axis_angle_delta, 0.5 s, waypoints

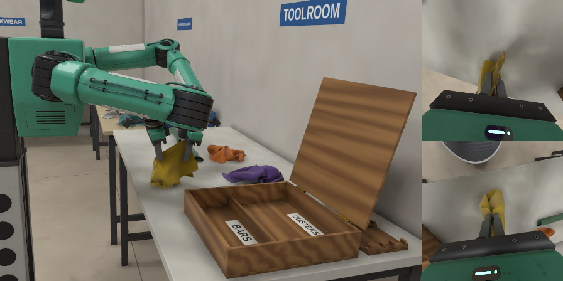R 393 -59 971, 17 23 -96, -7 97 22, 7. L 488 -53 962, -18 21 -96, 6 -97 -22, 9. Base. Camera 175 -1433 1378, 28 93 -24, 96 -28 4

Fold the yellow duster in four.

right position: -0.2 -4.2 -3.8; rotation: 0.99 0.10 -0.12 7.3; gripper: 0.5
left position: -0.1 -4.2 -3.4; rotation: 0.99 0.10 -0.11 7.1; gripper: 0.5
base: 0.0 0.0 0.0
